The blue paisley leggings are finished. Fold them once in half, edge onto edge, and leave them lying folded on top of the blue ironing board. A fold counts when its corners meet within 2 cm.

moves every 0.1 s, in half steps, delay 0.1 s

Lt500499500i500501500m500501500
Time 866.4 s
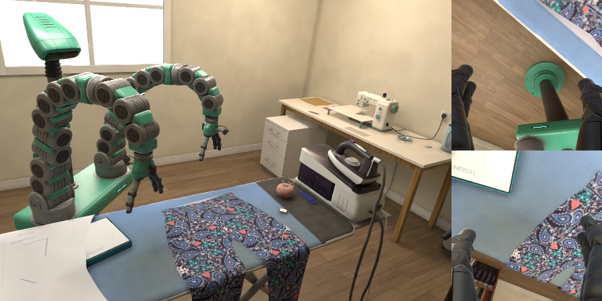C523 R444653492500600500545500589126t500425646i512574647m488574647e389570520 L494657603500600500455500411126t500575645i512426647m488426647e436576625

R502502505500498500500t500506500i500494500m500494500 L503502499500506500500t500494500i500506500m500506500
R504508514500492500500t500512500i500489500m500489500 L506508494500516500500t500488500i500512500m500512500
R505516524500486500500t500511500i500489500m500489500 L511514488500530500500t500489500i500511500m500511500
R509522533502482501500t500509499i500490499m500490499 L519518483500544500500t500491500i500511500m500511500
R512526544502476501500t500507500i500489500m500489500 L524522479500556500500t500493500i500511500m500511500
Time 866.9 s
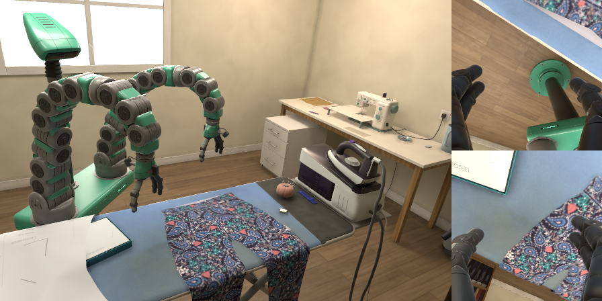C523 R446656497500600500537500593105t500438646i512560647m488560647e390570522 L497660600500600500436500423105t500562646i512440647m488440647e440579624

R514530549501472498500t500506500i500489500m500489500 L525526475499566502500t500494500i500511500m500511500
R516532553501470498500t500506500i500488500m500488500 L527530476499570502500t500494500i500511500m500511500
R516534553503470499500t500506500i500489500m500489500 L525534475500570500500t500494500i500511500m500511500
R515534555502470501500t500507500i500489500m500489500 L526530474500570500500t500493500i500511500m500511500
R516532553502470501500t500508500i500490500m500490500 L528530475500570500500t500492500i500510500m500510500
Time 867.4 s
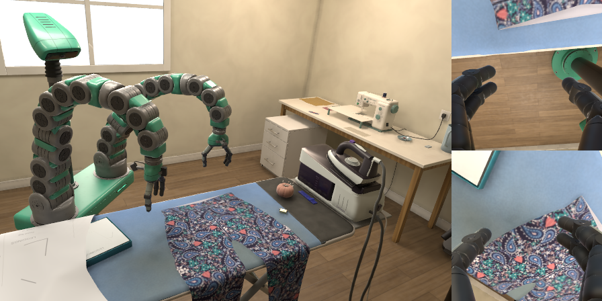C523 R450665511499600501509499600078t500448646i512543647m488543647e394573528 L504667593498600501403498478078t500552646i512457647m488457647e449586618

R516532553503470499500t500509500i500495500m500495500 L528530475500570500500t500491500i500505500m500505500
R516534553503470499500t500509500i500496500m500496500 L525530475500570500500t500491500i500504500m500504500
R515534555503468499500t500509500 L526530474500570500500t500491500
R515534555503468499500t500501500i500495500m500495500 L526532474499570502500t500499499i500505499m500505499
R516532553503470499500t500510498i500489498m500489498 L526530474499570502500t500490498i500511498m500511498
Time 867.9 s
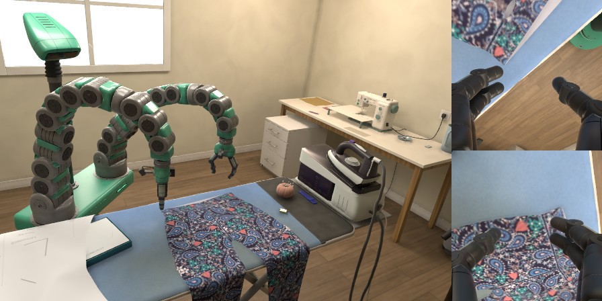C523 R454675526499600502479497598059t500460646i512536647m488536647e399577534 L512676586497600502410497543059t500540646i512464647m488464647e457596611

R516532553501470498500t500501500i500499500m500499500 L528528475500570500500t500499500i500501500m500501500
R514530549501472498500t500502500i500503500m500503500 L527528476498564499500t500498500i500496500m500496500
R510526543503476499500 L524524479498556499500i500494501m500494501
R510518531503482499500i500503500m500503500 L518518485500544500500
R509512521500488500500 L510514490500530500500
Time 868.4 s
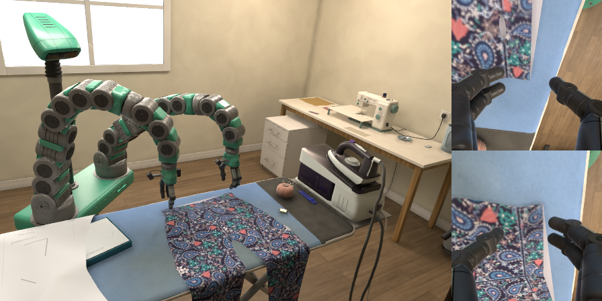C523 R458682539498600503457497590056t500462646i512535646m488535646e404581539 L518682580498600503447496585056t500537645i512464647m488464647e463604605

R504508514500492500500 L505510496500516500500
L501504498498506499500
hold
L500500500500500500500
hold
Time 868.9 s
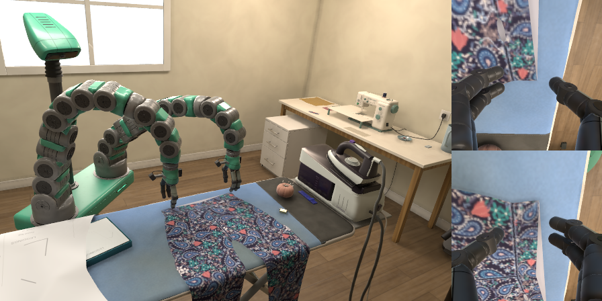C523 R458683540498600503453497588056t500462646i512536646m488536646e405581540 L519684580498600503454497589056t500537645i512464647m488464647e464605605

R502510501 L500508500
R502522501 L502522501
R502530501 L502530501
R501534503 L500532500
R501532503 L500530500500498500500
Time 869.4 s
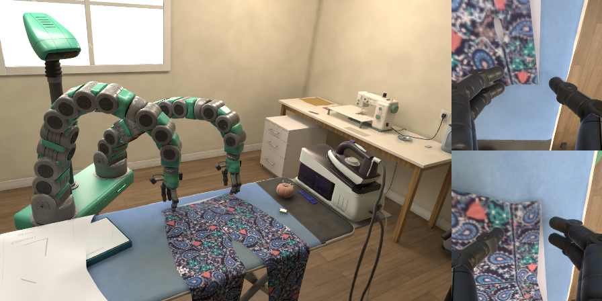C523 R459689541498600503453497588056t500462646i512536646m488536646e408584539 L519689580498600503454496589056t500537645i512464647m488464647e465607605

R502526501501500498500 L502526501
R502520501 L502518501501500498500
R502512501 L500512500
R500506500 L500508500
hold
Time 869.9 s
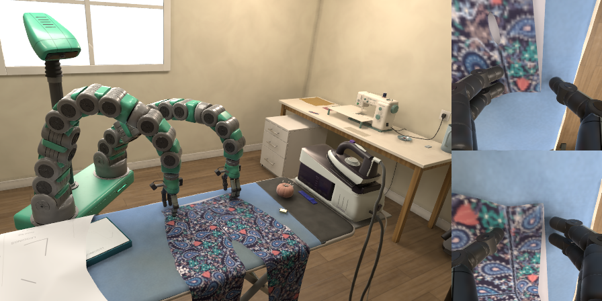C523 R459694541499600503453496588056t500463646i512536646m488536646e409586539 L519694580499600504453496588056t500537645i512464647m488464647e465609604

R500500500
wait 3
R500502500 L500502500
R500506500 L500506500
R500506500
R500506500 L500506500
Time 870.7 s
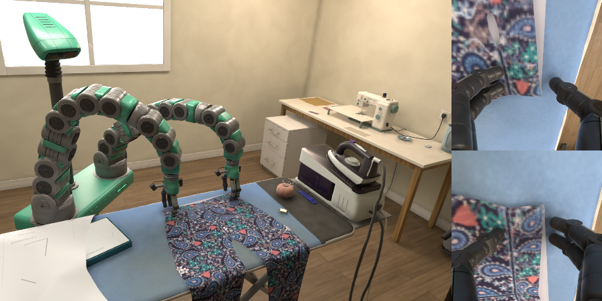C523 R459695541499600503453497588056t500463645i512536646m488536646e409587539 L519694580499600503453497588056t500537645i512464646m488464647e465609604

L500508500
R500508500
hold
L499508502
R497508505 L497508505
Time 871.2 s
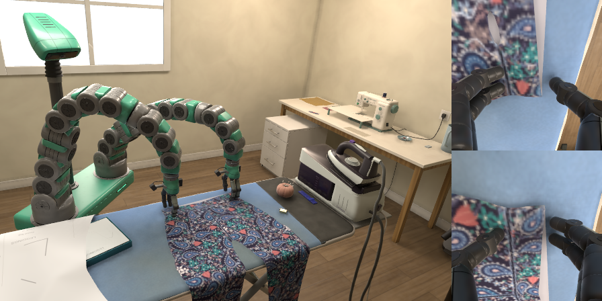C523 R459695541499600502453498588056t500463645i512536646m488536646e409587540 L519695580499600503453497588056t500537645i512464646m488464646e465609604

R493508512t500499501 L495508509501498503500
R490508522502498504500 L491508516
R485508531 L487508523
R482508536503500502500t500507500 L484508528
R479510537t500509500 L485508531i500507500m500507500
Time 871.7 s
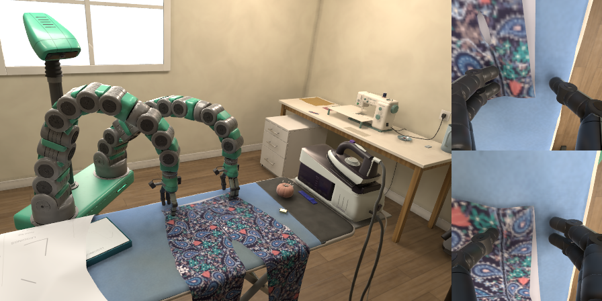C523 R456695546499600502453498588063t500455646i512536646m488536646e407586544 L517695583499600501453498588063t500537645i512457647m488458647e463606608

R479510537t500511499 L485506531i500509500m500509500
R479510537t500513499 L485506531i500511500m500510500
R478508538t500514499 L486508529i500512500m500510500
R478508538t500515499 L486508529i500511500m500509499
R479508537t500515499 L485508531i500512499m500509499
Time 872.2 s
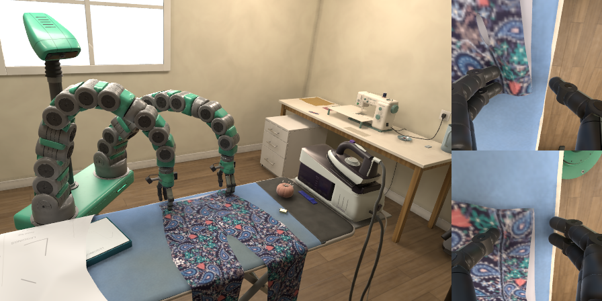C523 R451695555500600501453499588061t500458645i512536646m488536646e403584551 L513695591499600501453498588060t500537645i512459647m488461647e460602613

R479508537t500515499 L485508531m500509499
R478508538t500513499 L486506529i500513500m500507500
R478508538t500512499 L484506528i500512500
R483512530496500502500 L486510524497500498500m500502500
R487516518485500498500 L492514518486500492500
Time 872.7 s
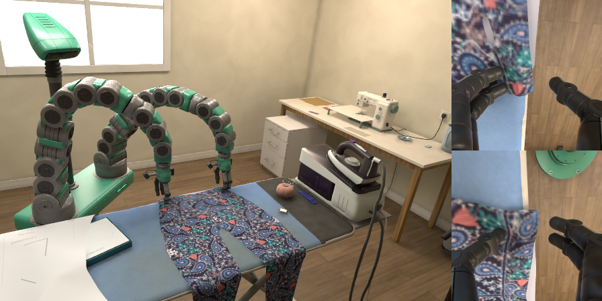C523 R447695564500600499453500588054t500465645i512536646m488536646e400583558 L509695597500600499453501588054t500537645i512463647m488468646e456598619

R490518513475500495500t500508499 L495516513479500488500m500500501
R493518512470502492500t500508500 L496514511473500487500
R495516509466502490500t500507500 L497514510469500485500m500500501
R496516507465502492500 L498514508470500483500
R497514505468502491500 L498512503472500484500i500507499m500500499
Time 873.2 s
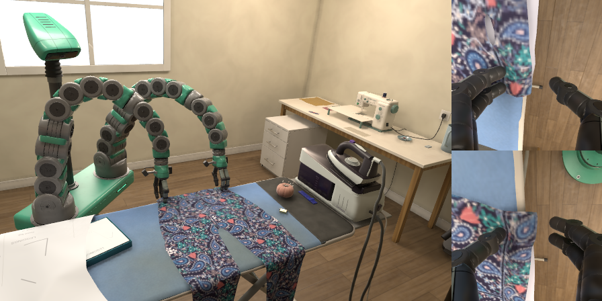C523 R446698565508595470455530584054t500465646i512536646m488536646e394588586 L509697599514595473455530584054t500537645i512466647m488465647e451596640

R498512503470502492500t500505499 L499510502474502485500i500506499
R499508502478502494500 L499506502481502489500m500499499
R499504502t500504499 L501502503491500495500i500504499
Rt500503499 L502500501m500498500
Rt500502500 Li500502499
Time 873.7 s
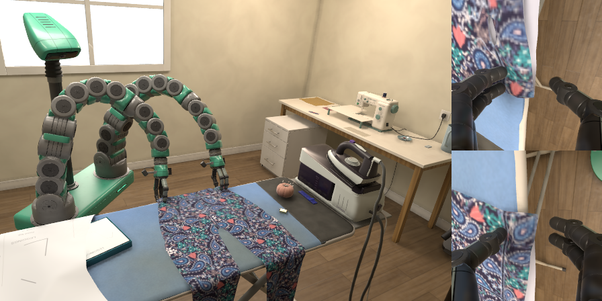C523 R446699565512589455458545578052t500466645i512536646m488536646e391595600 L509699599521589460458545579054t500537645i512468646m488465646e449599651

Rt500501500 Li500500499
Rt500501500 Li500499500
Rt500499500 Li500499500
R500502500 L500502500i500498500
R500504500t500499500 L500504500i500498500
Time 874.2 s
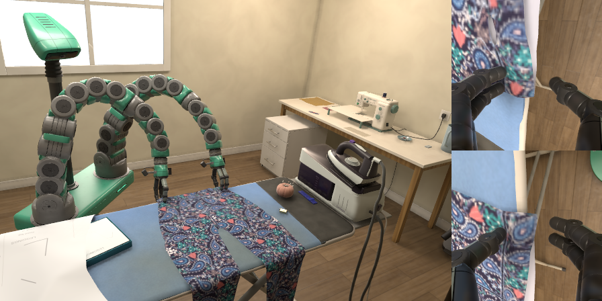C523 R446699565512589455458545578054t500465645i512536646m488536646e391595600 L509699599521589460458545579055t500537645i512467646m488464646e449599651

R500504500t500499500 L500504500
R500504500 L500504500i500498501
Rt500499500 L500506500
R501504498 Li500498501
R501506498 Li500498501
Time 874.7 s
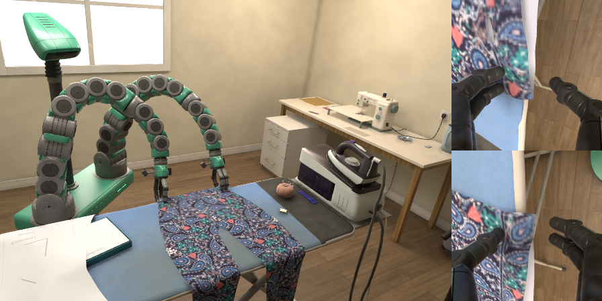C523 R446700566512589455458545578056t500463645i512536646m488536646e391595600 L509699599521589460458546578056t500537645i512465646m488463646e450600652

L501506498
Rt500502500i500497500m500497500 Lt500497501i500502501m500503501
R502500492t500505500i500495500m500495500 L502502492t500495500i500505500m500505500
R506496485503502499500 L505500487t500495500m500505500
R508496486t500504501i500495500m500495500 L506500485t500495500i500505500m500505500
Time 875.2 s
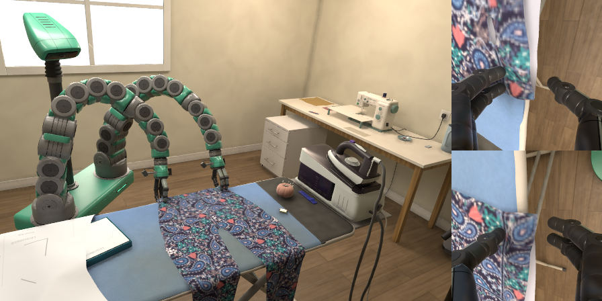C523 R447699564512589455458545579049t500467645i512532646m488532646e391595599 L510699598521589460458546578048t500533646i512468646m488468646e450600651

R507498488t500504501i500495500m500495500 L507502488t500495500i500504501m500504500
R505498491t500504500i500495500m500495500 L505502491t500495500i500504501m500504500
R502498497t500504500i500495500m500495500 L503500495t500495500i500503501m500504500
R501496498t500504500i500495500m500495500 L502500497t500495500i500503501m500504501
R500494500t500504500i500495500m500495500 L501498498t500495500i500503501m500504501
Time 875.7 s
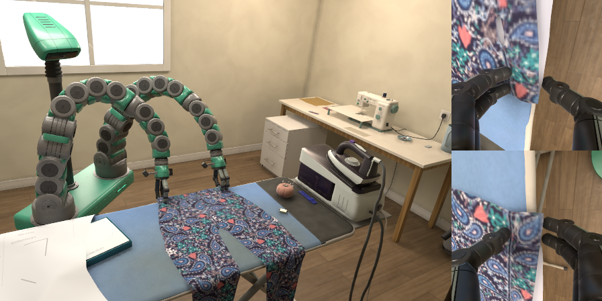C523 R448698563512589456459545579036t500472645i512525646m488525646e392594598 L510698596521589460458546578035t500526646i512474646m488473646e451599649

R500494500t500504500i500495500m500495500 L501496498t500495500i500504501m500505500
R500494500t500504500i500495500m500495500 L501494498t500495500i500505500m500506500
R501492498t500504500i500495500m500495500 L501492498t500495500i500505500m500506500
R501492498t500504500i500495500m500495500 L501492498t500495500i500506500m500506500
R501492498t500504500i500495500m500499500 L501492498t500500499i500506500m500506500
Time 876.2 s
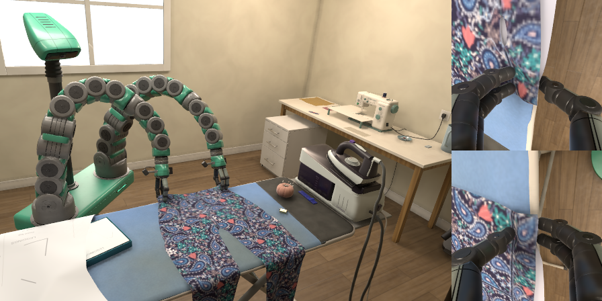C523 R448696562512589456459545579024t500478645i512518647m488520647e391593597 L510697596521589460458545579024t500521646i512479647m488480647e450598649

R501492498t500504500i500495500 L502492497t500500499i500506499m500506499
R502494497t500504500i500499500m500500499 L503492495i500506499m500506499
R503494495t500504500i500501500 L503492495i500505500m500506500
R503492495t500504500 L503492495i500504500m500505500
R505492496t500505500i500501500m500499500 L502492497i500504500m500505500
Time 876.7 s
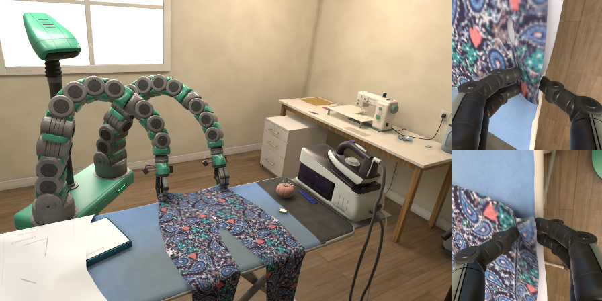C523 R448694561512589456458545579017t500484645i512516647m488521646e391592596 L511694594521589460458545579016t500521645i512487647m488487647e450597648

Rt500505500 Li500505500m500506500
R500496500t500505500 L500496500i500505500m500506499
R500496500t500505500 L500496500i500505500m500506499
R500496500t500505500 L500494500i500505500m500506500
R500494500t500505500 L500494500i500505500m500505500
